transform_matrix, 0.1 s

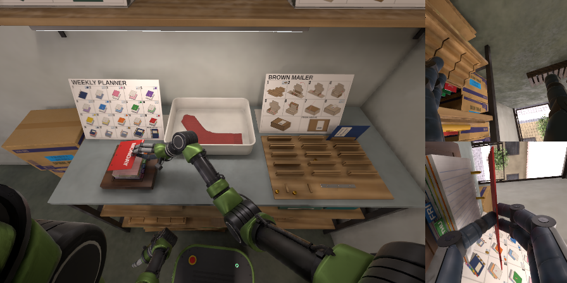R 470 366 918, -9 99 -8, 0 8 100, 0, tips 0 -6 145, 12 7 146, -12 6 146. L 159 366 460, 9 49 -87, -89 44 16, 126, tips 0 75 145, 12 -74 147, -12 -74 147. Base. Head 6 53. Camera 106 9 1522, 60 6 -80, 10 -100 0
right matrix: -0.996 -0.003 -0.091 0.470 -0.091 0.081 0.993 0.366 0.004 0.997 -0.081 0.918; gripper: 0.000; thumb: 0.000 -0.006 0.145; index: 0.012 0.007 0.146; middle: -0.012 0.006 0.146
left matrix: -0.454 -0.887 0.089 0.159 -0.754 0.435 0.492 0.366 -0.475 0.156 -0.866 0.460; gripper: 0.126; thumb: 0.000 0.075 0.145; index: 0.012 -0.074 0.147; middle: -0.012 -0.074 0.147
base: 0.000 0.000 0.000
head: 0.099 0.919

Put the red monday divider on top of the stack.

right matrix: -0.994 -0.026 -0.102 0.471 -0.104 0.093 0.990 0.366 -0.017 0.995 -0.095 0.911; thumb: 0.000 0.016 0.132; index: 0.012 -0.012 0.136; middle: -0.012 -0.012 0.137
head: 0.097 0.919
